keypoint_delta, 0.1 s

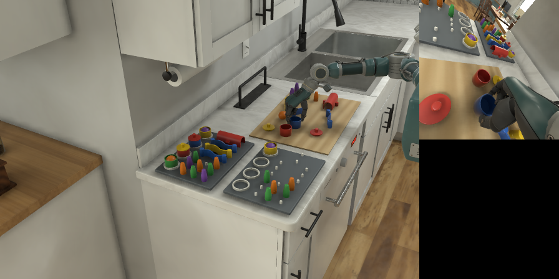R 319 915 1643, -1 100 0, -95 -1 -31, 29, tips 15 17 124, 15 77 125, 6 44 73, -10 41 65, -21 39 59. Base. Camera 955, -3 52 86, 100 5 0

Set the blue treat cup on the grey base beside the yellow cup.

R500496500485501495515501504t500511499i501489499m500500497r500500497l501500498
